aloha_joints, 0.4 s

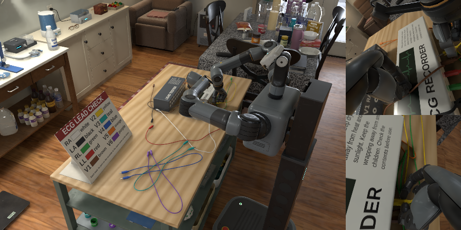R joints 94 84 -111 102 -87 76 -40, 477 -310 32, 8 35 -93, -28 -89 -36, 0, tips 14 35 107, 25 54 109, 6 45 63, -14 43 56. L joints 90 22 -83 83 78 -46 25, 572 -200 100, 0 0 -100, -50 87 0, 0, tips 15 -43 122, 24 -49 124, 6 -50 124, -13 -48 121. Torso joints 571. Base. Camera -230 1270 1129, 45 -69 -57, -84 -55 0
[1.571, 0.383, -1.450, 1.449, 1.360, -0.798, 0.437, 0.00, 0.015, -0.043, 0.122, 0.024, -0.049, 0.124, 0.006, -0.050, 0.124, -0.013, -0.048, 0.121, 1.640, 1.458, -1.946, 1.788, -1.513, 1.324, -0.694, 0.00, 0.014, 0.035, 0.107, 0.025, 0.054, 0.109, 0.006, 0.045, 0.063, -0.014, 0.043, 0.056, 0.571, 0.000, 0.000, 0.000]

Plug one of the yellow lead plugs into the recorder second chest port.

[1.552, 0.369, -1.461, 1.426, 1.367, -0.789, 0.419, 0.00, 0.021, -0.069, 0.110, 0.022, -0.032, 0.116, 0.006, -0.041, 0.120, -0.013, -0.048, 0.121, 1.630, 1.402, -1.931, 1.717, -1.490, 1.326, -0.713, 0.00, 0.020, 0.051, 0.099, 0.024, 0.038, 0.098, 0.006, 0.045, 0.064, -0.014, 0.043, 0.057, 0.570, 0.000, 0.000, -0.001]
